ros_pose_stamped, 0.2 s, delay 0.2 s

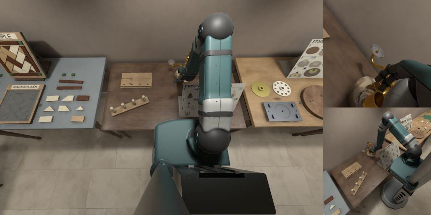R 572 20 160, 7 -9 -99, 99 14 5, 64, tips 15 10 124, 24 96 122, 7 82 125. Base. Head 0 69. Camera -3 173 988, 36 0 -93, 0 -100 0
pose: {position: {x: 0.5719, y: 0.0204, z: 0.1603}, orientation: {x: 0.656, y: 0.753, z: -0.011, w: 0.054}}
gripper: {position: 0.0638}
thumb: {thumb_x: 0.0152, thumb_y: 0.0103, thumb_z: 0.1244}
index: {index_x: 0.0241, index_y: 0.0960, index_z: 0.1224}
middle: {middle_x: 0.0066, middle_y: 0.0823, middle_z: 0.1251}
base: {forward: 0.0000, left: 0.0000, turn_left: 0.000}
head: {pan: 0.000, tilt: 1.200}

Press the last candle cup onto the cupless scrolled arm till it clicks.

pose: {position: {x: 0.5671, y: 0.0246, z: 0.1866}, orientation: {x: 0.653, y: 0.756, z: -0.014, w: 0.051}}
gripper: {position: 0.0554}
thumb: {thumb_x: 0.0152, thumb_y: 0.0117, thumb_z: 0.1244}
index: {index_x: 0.0240, index_y: 0.0819, index_z: 0.1256}
middle: {middle_x: 0.0069, middle_y: 0.0819, middle_z: 0.1250}
head: {pan: 0.000, tilt: 1.198}
